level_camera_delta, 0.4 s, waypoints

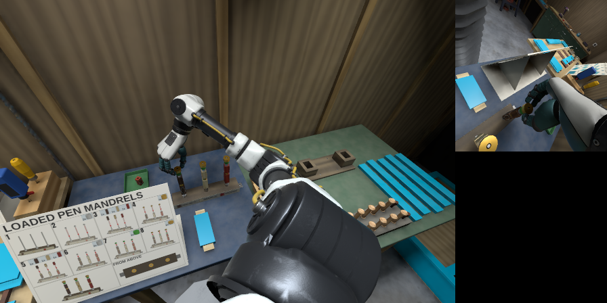R -177 545 461, 0 100 0, -71 1 -70, 22, tips 15 27 125, 24 64 125, 5 63 125, -10 42 56, -22 42 51. Base. Head -58 45. Camera 1552, 0 71 71, 100 0 0

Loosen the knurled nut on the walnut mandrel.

R502500499500588501506t501498500i500505500m500504500r500499504l500499503 B500500500 E502500
